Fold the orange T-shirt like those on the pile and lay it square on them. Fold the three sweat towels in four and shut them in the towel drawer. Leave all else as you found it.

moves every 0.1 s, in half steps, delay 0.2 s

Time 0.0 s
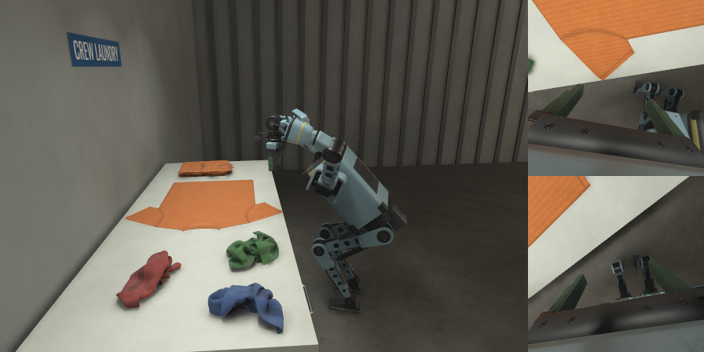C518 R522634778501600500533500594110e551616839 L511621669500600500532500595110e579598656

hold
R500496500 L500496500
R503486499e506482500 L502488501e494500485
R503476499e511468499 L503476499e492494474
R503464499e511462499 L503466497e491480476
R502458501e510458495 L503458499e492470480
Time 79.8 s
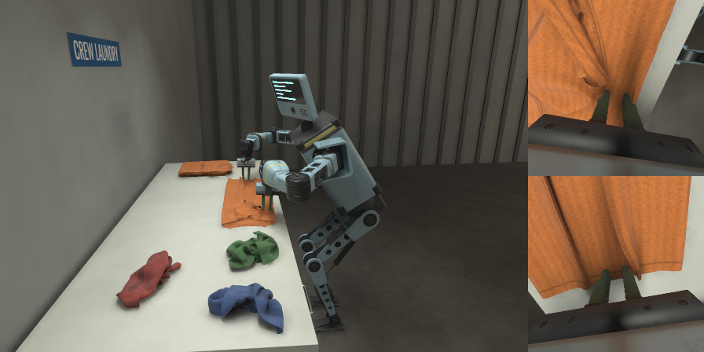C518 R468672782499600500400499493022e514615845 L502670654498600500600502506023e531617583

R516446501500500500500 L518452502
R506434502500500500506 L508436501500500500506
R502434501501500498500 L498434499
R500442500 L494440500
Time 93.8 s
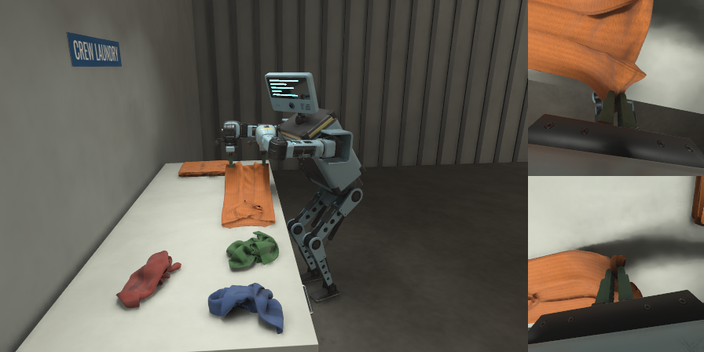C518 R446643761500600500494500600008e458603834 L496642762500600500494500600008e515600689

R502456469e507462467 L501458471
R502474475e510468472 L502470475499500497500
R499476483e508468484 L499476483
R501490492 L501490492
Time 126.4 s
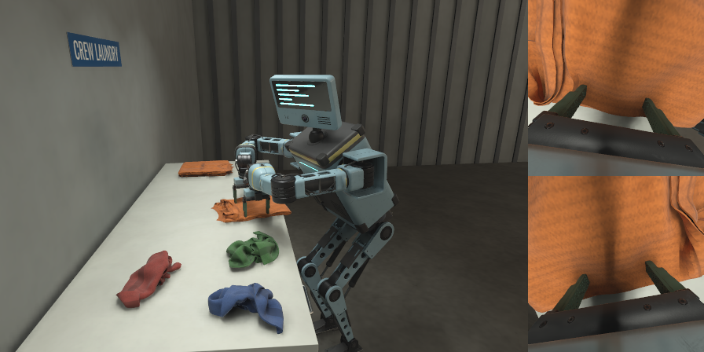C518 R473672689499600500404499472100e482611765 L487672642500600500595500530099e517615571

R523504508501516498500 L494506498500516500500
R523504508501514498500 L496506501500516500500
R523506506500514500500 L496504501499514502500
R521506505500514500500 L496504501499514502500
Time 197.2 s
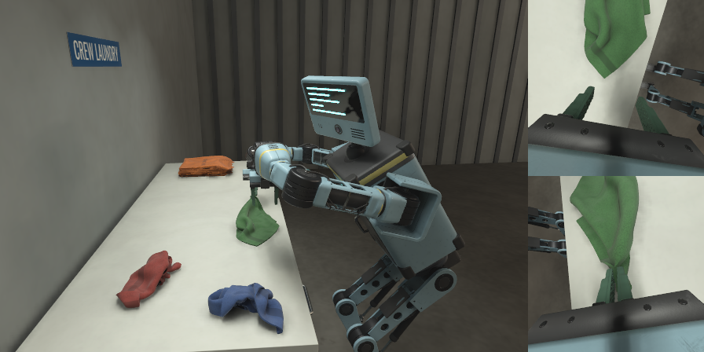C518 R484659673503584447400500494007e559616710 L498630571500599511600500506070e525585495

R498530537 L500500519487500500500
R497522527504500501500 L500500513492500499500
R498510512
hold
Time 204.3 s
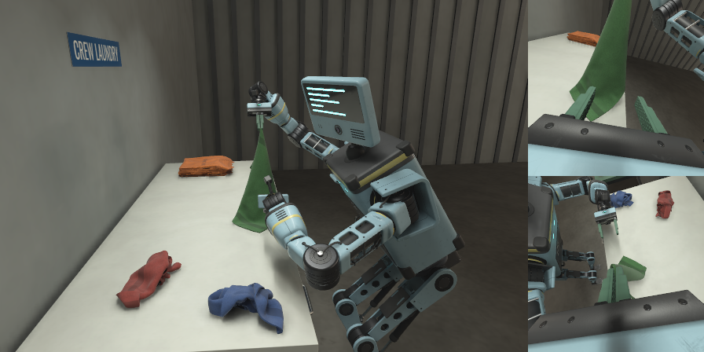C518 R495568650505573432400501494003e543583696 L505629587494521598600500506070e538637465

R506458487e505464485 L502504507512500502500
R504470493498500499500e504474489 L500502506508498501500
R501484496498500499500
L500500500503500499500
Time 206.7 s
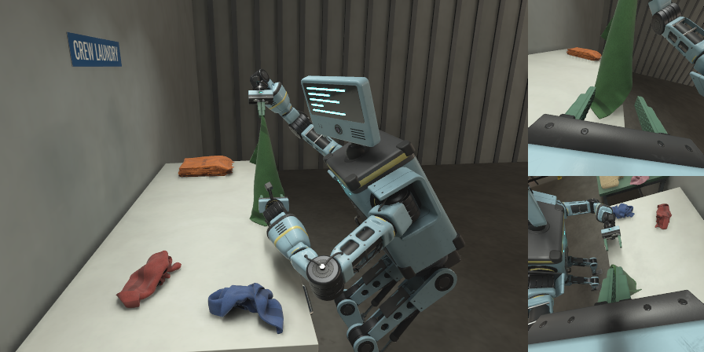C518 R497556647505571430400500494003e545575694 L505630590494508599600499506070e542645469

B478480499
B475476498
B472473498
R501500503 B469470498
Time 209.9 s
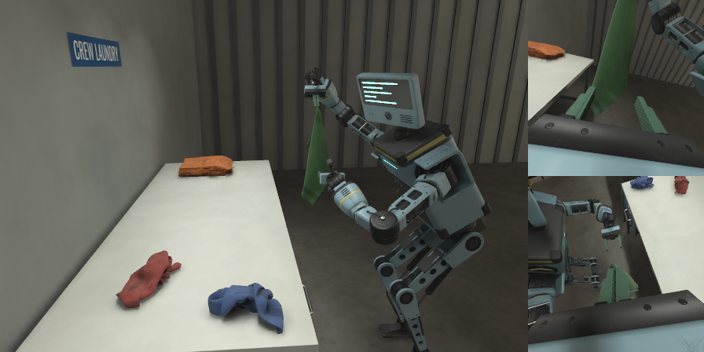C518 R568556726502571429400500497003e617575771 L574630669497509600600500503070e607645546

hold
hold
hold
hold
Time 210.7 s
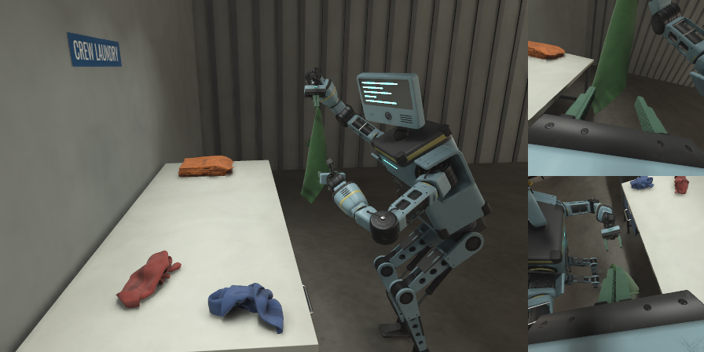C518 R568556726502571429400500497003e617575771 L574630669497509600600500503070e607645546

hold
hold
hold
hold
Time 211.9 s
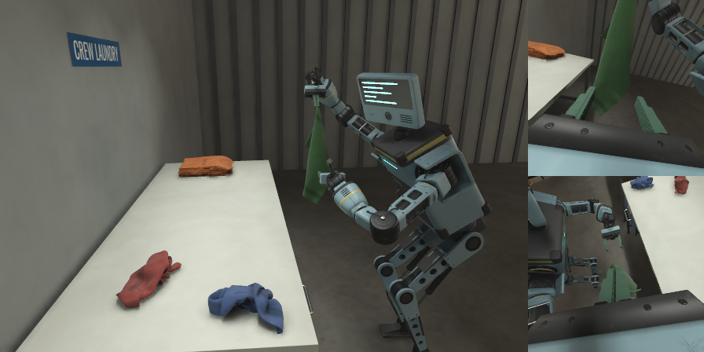C518 R568556726502571429400500497003e617575771 L574630669497509600600500503070e607645546

hold
hold
hold
hold
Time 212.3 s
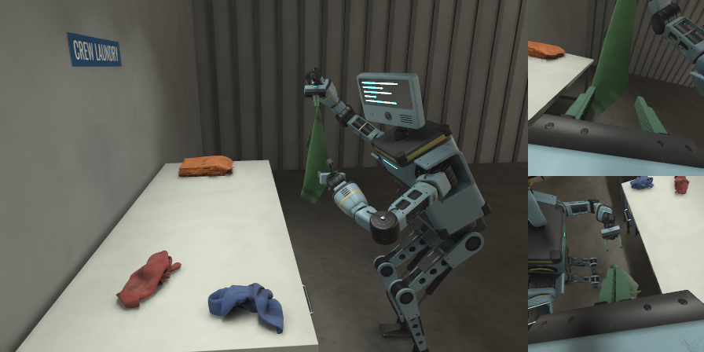C518 R568556726502571429400500497003e617575771 L574630669497509600600500503070e607645546

hold
hold
hold
hold
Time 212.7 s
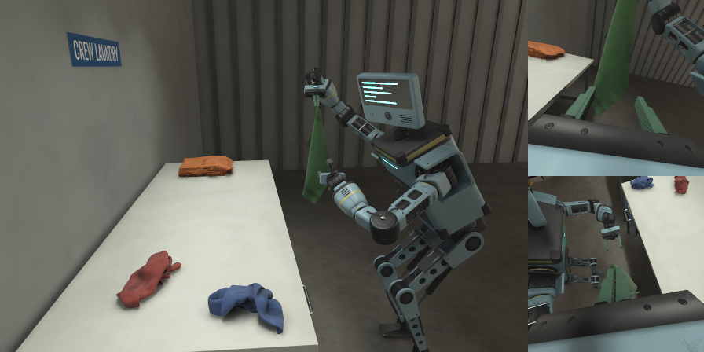C518 R568556726502571429400500497003e617575771 L574630669497509600600500503070e607645546

hold
hold
hold
hold
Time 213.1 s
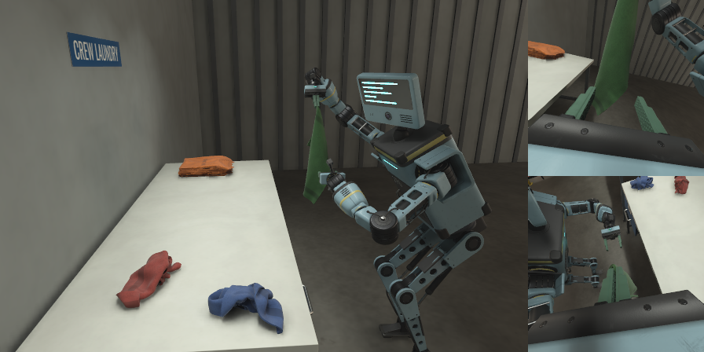C518 R568556726502571429400500497003e617575771 L574630669497509600600500503070e607645546

hold
hold
hold
hold
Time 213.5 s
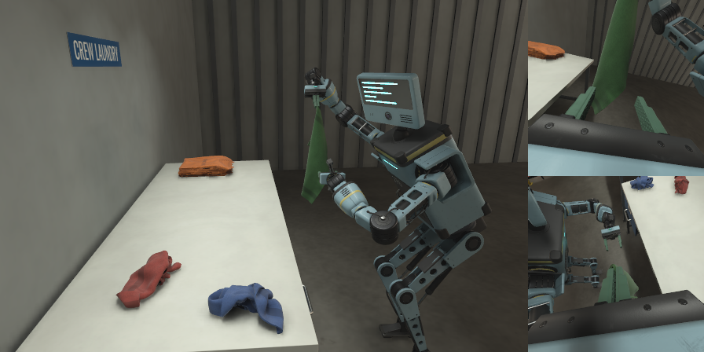C518 R568556726502571429400500497003e617575771 L574630669497509600600500503070e607645546

hold
hold
hold
hold
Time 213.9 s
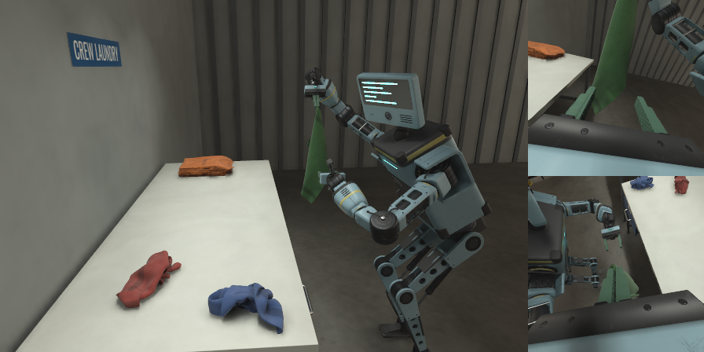C518 R568556726502571429400500497003e617575771 L574630669497509600600500503070e607645546

hold
hold
hold
hold
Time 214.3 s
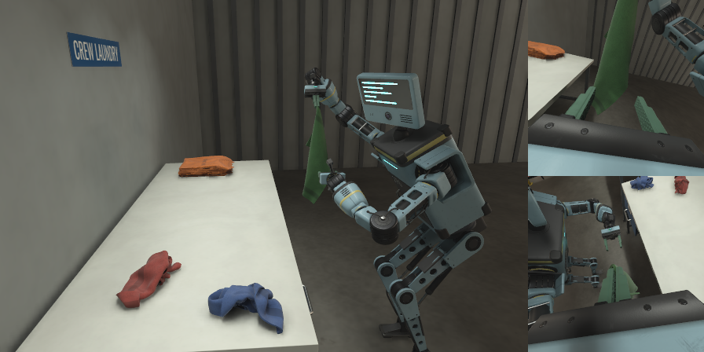C518 R568556726502571429400500497003e617575771 L574630669497509600600500503070e607645546

hold
hold
hold
hold
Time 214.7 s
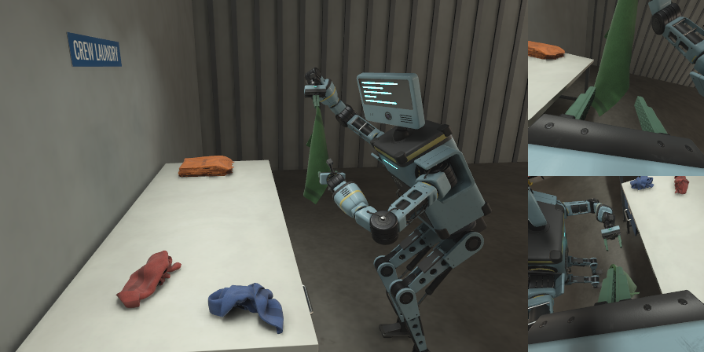C518 R568556726502571429400500497003e617575771 L574630669497509600600500503070e607645546

hold
hold
hold
hold
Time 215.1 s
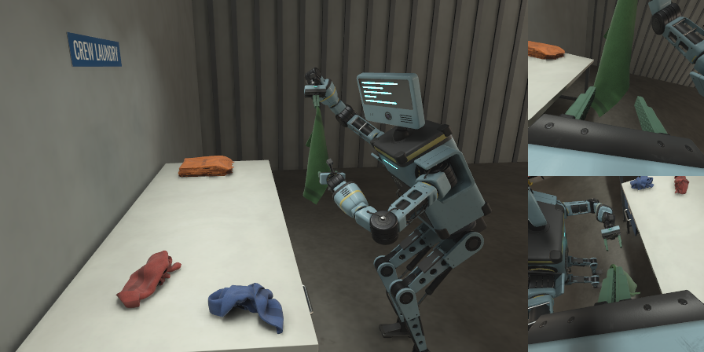C518 R568556726502571429400500497003e617575771 L574630669497509600600500503070e607645546

hold
hold
hold
hold
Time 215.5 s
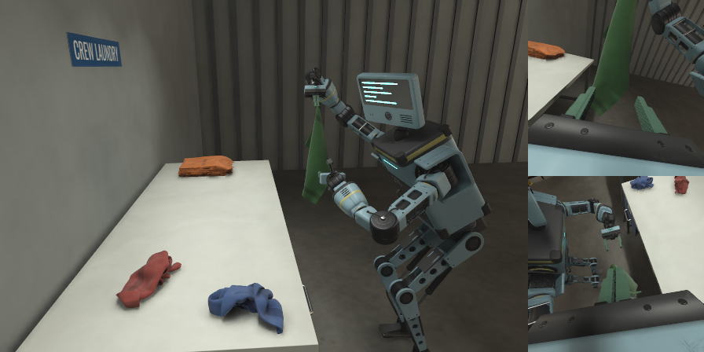C518 R568556726502571429400500497003e617575771 L574630669497509600600500503070e607645546

hold
hold
hold
hold
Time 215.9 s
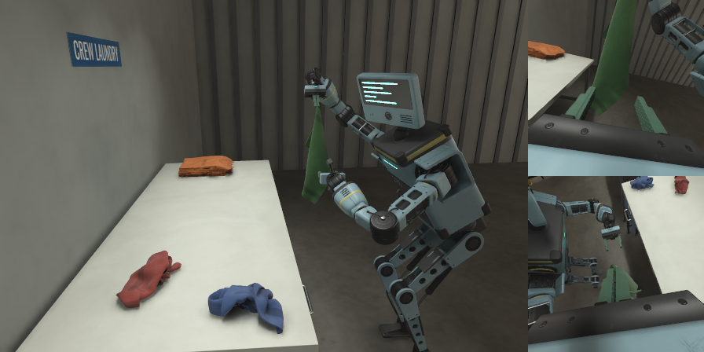C518 R568556726502571429400500497003e617575771 L574630669497509600600500503070e607645546

hold
hold
hold
hold
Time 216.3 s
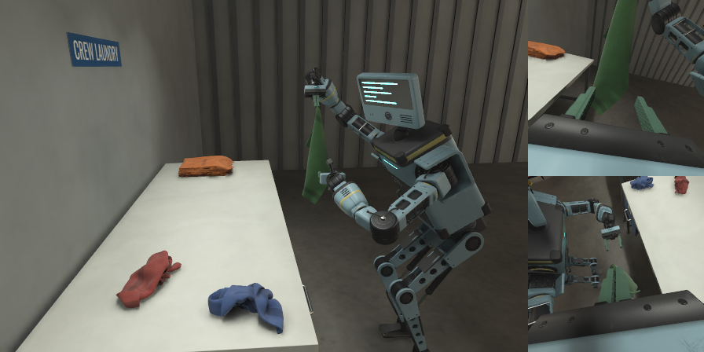C518 R568556726502571429400500497003e617575771 L574630669497509600600500503070e607645546

hold
hold
hold
R497502497500506500500 L501500496500498500500
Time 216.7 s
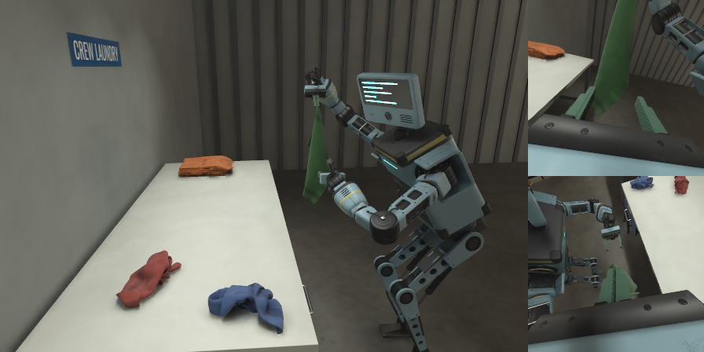C518 R568556726502571429400500497003e617575771 L574630669497509600600500503070e607645546

R492504493500514500500 L503502492500496500500
R489506490501520498500 L502504488500494500500
R487508487503524499500 L503506486500492500500
R487508487502526501500 L503506484500492500500
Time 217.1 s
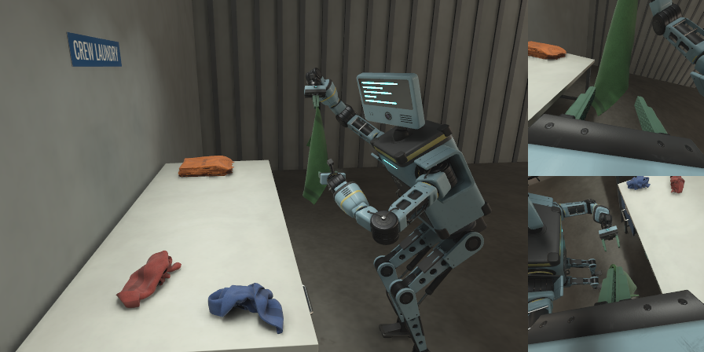C518 R567557725498571430400500504003e618576772 L575630668495509599600500505070e608644544

R487506487500526500500e505512510 L503506484500492500500
R487508489500526500500e501514509 L503506486500492500500
R485510489503526499500e506508508 L503506486500492500500
R486508487503526499500 L503504486500492500500
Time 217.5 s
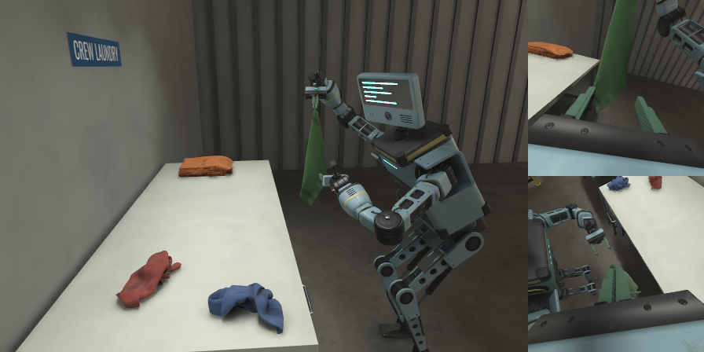C518 R564558722485572432403501523003e619578774 L575631664488509599599500512070e610642539

R487508487500526500500 L503506486500492500500
R487508489500526500500e499510504 L504506489500492500500
R487508489503526499500 L504506489500492500500e509496486
R487510487503526499500 L502506488500492500500
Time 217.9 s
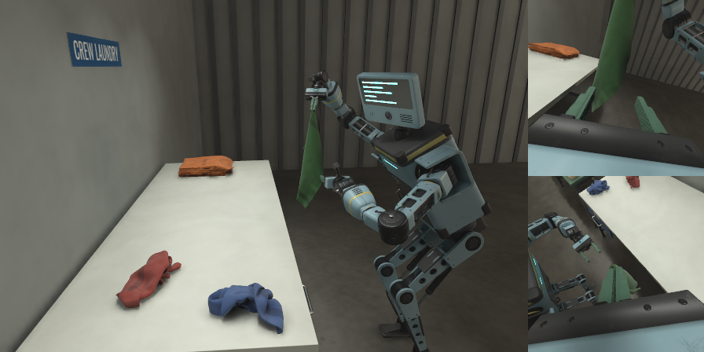C518 R560560720472573438409501543003e620579776 L576633661482509598598500518070e612640536

R489508488500526500500e499504502 L502506488500492500500
R489508490500526500500e491506497 L503506491500494500500
R487508489503526499500 L501506492500492500500
R487510489503526499500 L501508492500492500500
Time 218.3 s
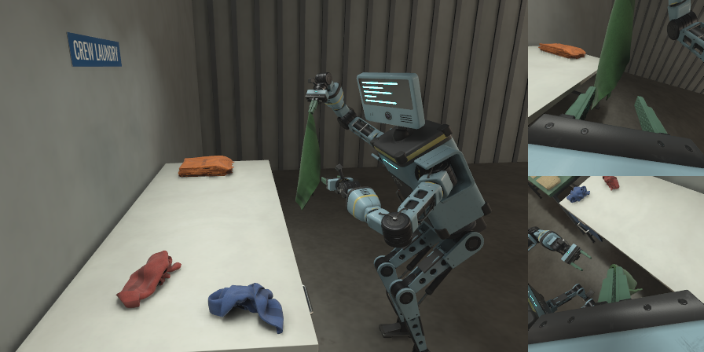C518 R558563717461574446420501560003e620580776 L577634659476509597597500524070e615643534

R489510490502526501500 L503506492500492500500
R489510490500526500500 L502506494500492500500
R489508490501526498500e486502491 L501506496500492500500
R489510490503526499500 L499508496500492500500
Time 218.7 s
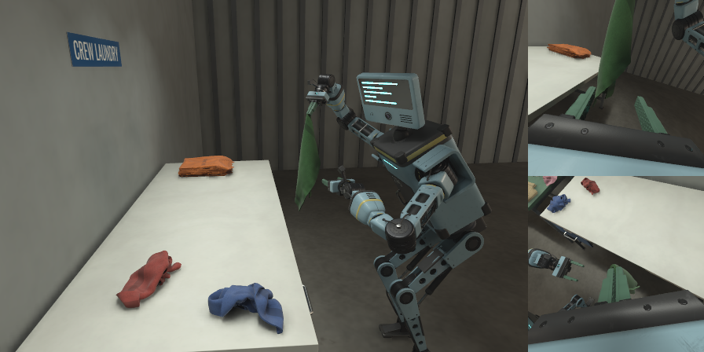C518 R555565715451575456434501575003e619580775 L577635657470509595595500530070e619650535

R489510490503526499500 L501508496500492500500
R491510489499526497500 L503506499500492500500
R493510489497526497500 L500506500500492500500
R491510489495524496500 L500508500500492500500
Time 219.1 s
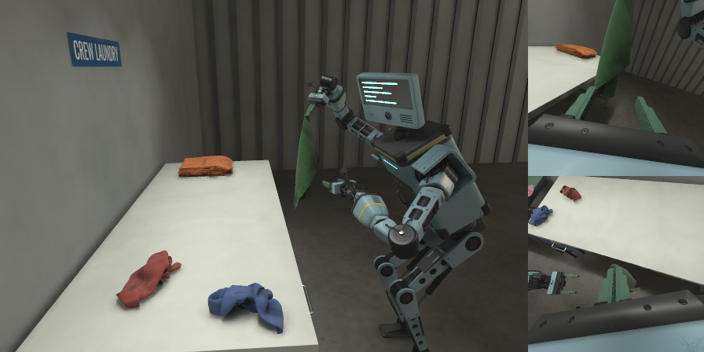C518 R552567712445577467450501586003e616579773 L577637656465509593593500535070e622656536

R491510489493524496500 L501508498500492500500
R492512487493524496500 L501510498500492500500
R492510487493524496500 L500508500500492500500
R492510487491524495500 L500510500500492500500
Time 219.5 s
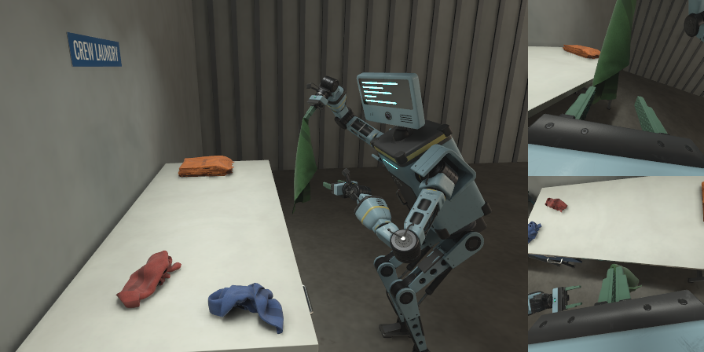C518 R550569710442577475468506594003e615578771 L577639656459509591591500541070e626662539

R491510489491524495500 L500508500500492500500
R493512489494524494500 L500508500500492500500
R494512487494524494500 L502510501500492500500
R494512485493524496500e494486485 L500510500500492500500
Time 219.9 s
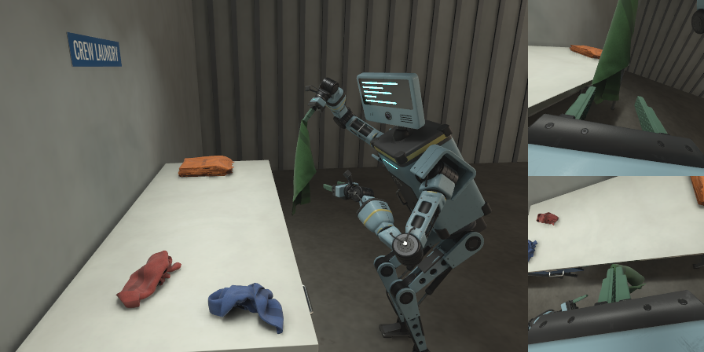C518 R548572707441578482486512598003e612576768 L577641656454509588588500547070e629667542

R494512487491526495500 L500508500500492500500
R494512487491526495500 L500510500500492500500
R491512489493524496500 L500510500500492500500
R492512487494524494500 L500510500500492500500
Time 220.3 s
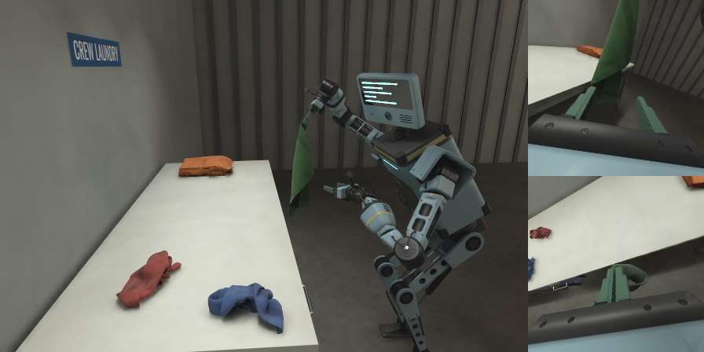C518 R547574704441580489506518598003e610574765 L577643656448509585586500552070e633672545

R494512487492524493500 L502510501500492500500e517516512
R493512489493524496500 L500508500500492500500e517516512
R495512490493524496500 L500508500500492500500e516518514
R496512488491526495500 L500510500500492500500e518518517
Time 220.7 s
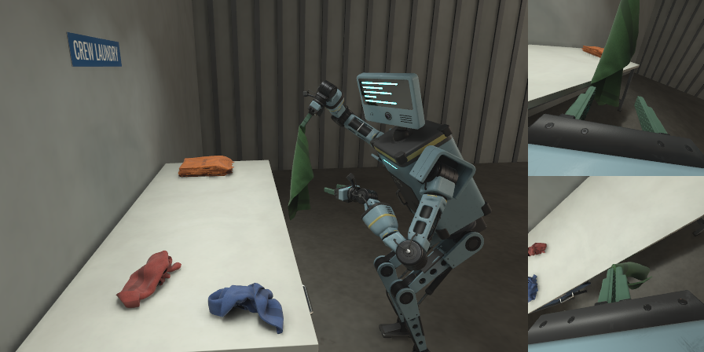C518 R545577701443582495525523594003e608573761 L577645656443509582582500557070e636676548

R494512487491526495500 L500508500500492500500e518518517
R493510489494524494500 L498508499500492500500e516516516
R495510490494524494500 L497508501500492500500e516516516
R496510488493524496500 L499508502500492500500e517514518
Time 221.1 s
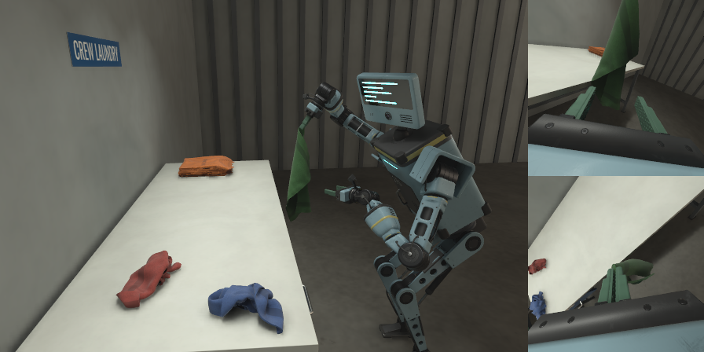C518 R544580699446584501543527586003e605571756 L577647656438509578579500562070e640679552

R496512488493524496500 L500506500500492500500e518514517
R495512490491524497500 L500506500500492500500e516514516
R495510490488524498500 L497506501500492500500
R495510490487522500500 L499506504500494500500
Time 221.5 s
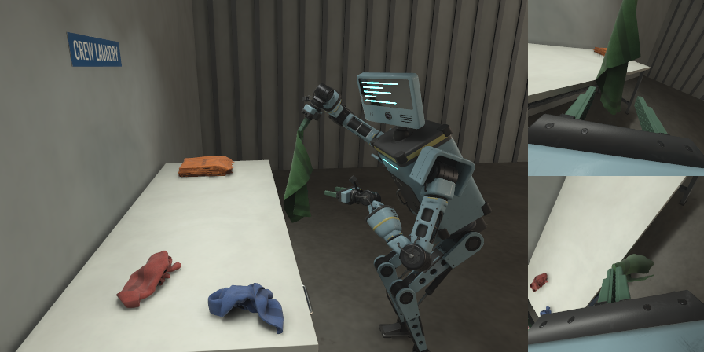C518 R543582696450587506559529575003e603570752 L577649656434509574575500566070e643682556

R495510490487522500500 L499506504500494500500
R493508489487524500500 L497506501500494500500
R493508489487524500500 L497506501500492500500
R496510488487522500500 L497506503500492500500
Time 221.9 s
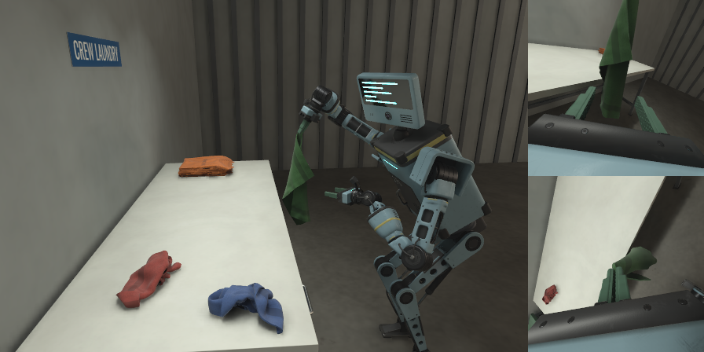C518 R542585694452587507572535560003e601571750 L577650657430509571571500570070e646685559

R495510490485522499500 L498506506500494500500
R495508490486522497500 L498504506500494500500
R495508490488522498500e497496490 L499504504500494500500
R495510490487524500500 L499504504500494500500
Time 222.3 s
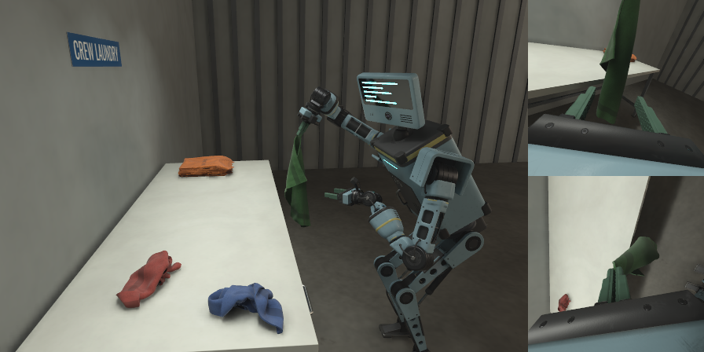C518 R540587692454588506581540543003e599572748 L576651657426509567567500574070e649687564

R495510490487524500500 L498504506500492500500
R494510492488522498500 L497504508500492500500
R494508492488522498500 L496504507500494500500
R497508490487524500500e502492494 L496506505500494500500
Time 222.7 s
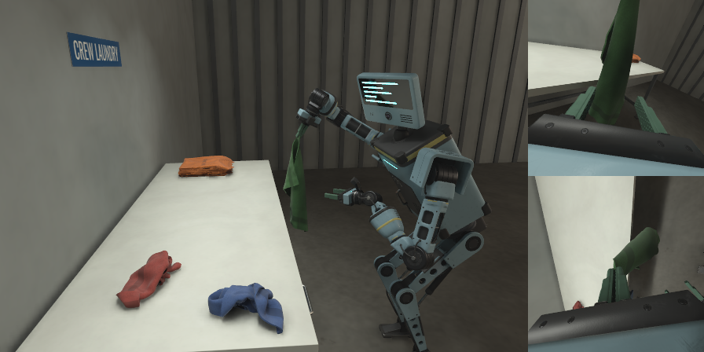C518 R539589689455589506588542524003e598572747 L576652659423509563563500577070e652689569

R497508490487524500500e504490495 L498504506500494500500
R496506492487522500500 L498504506500492500500
R494508492488522498500 L496504507500492500500
R496508494490518499500 L496502505
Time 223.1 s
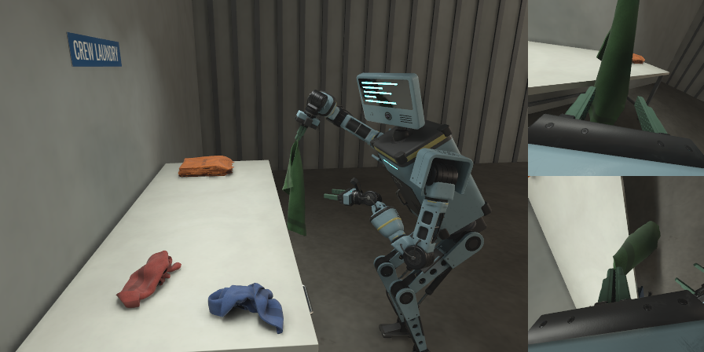C518 R538591687457590505590543503003e598571745 L575653660420509559560500580070e654691574

R498504495494512500500 L497500503500498500500
R499502497497506501500
L500500500500498500500
hold
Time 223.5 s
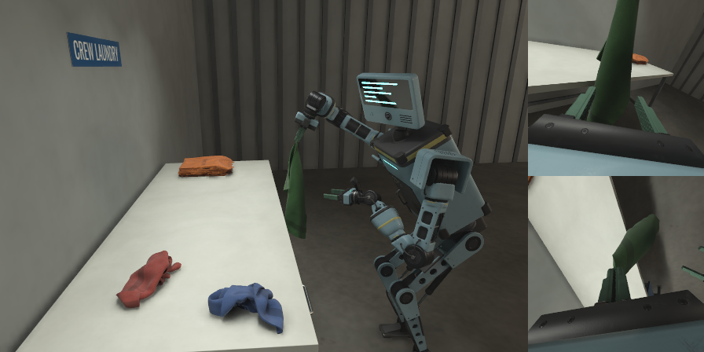C518 R537592686458591505590542490003e598572744 L574653661418509557557500582070e655691576

hold
hold
hold
hold
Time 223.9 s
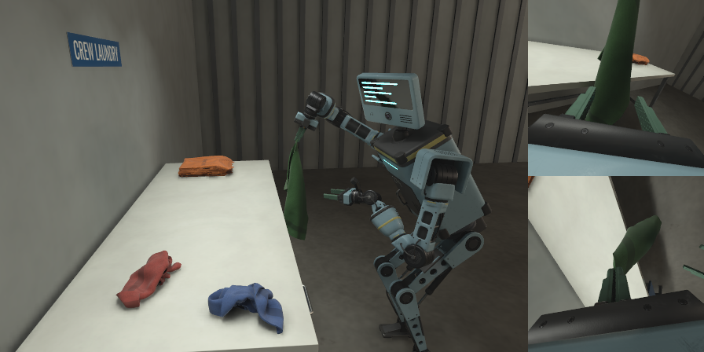C518 R537592686458591505590542490003e598572744 L574653661418509556556500583070e655691577

hold
hold
hold
hold
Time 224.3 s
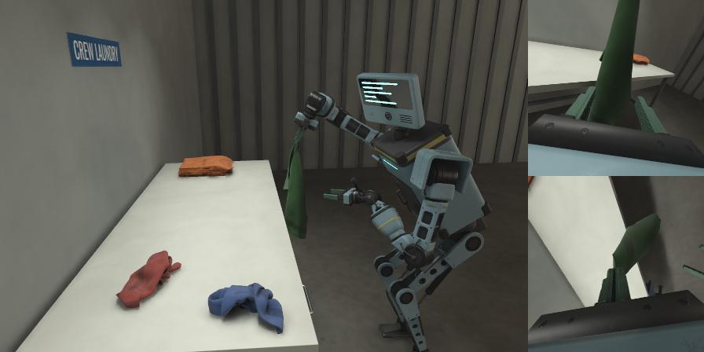C518 R537592686458591505590542490003e598572744 L574653661418509556556500583070e655691577

hold
hold
hold
hold
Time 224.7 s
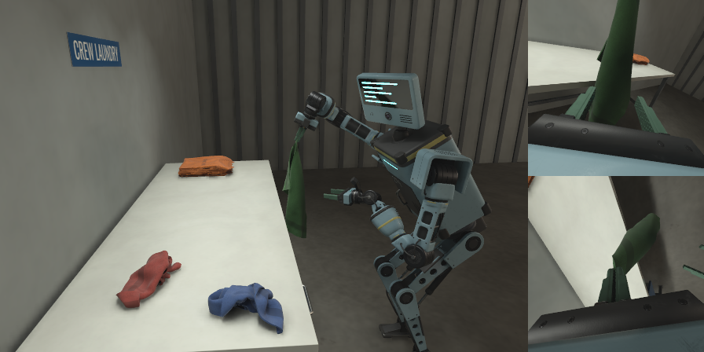C518 R537592686458591505590542490003e598572744 L574653661418509556556500583070e655691577

hold
hold
hold
hold
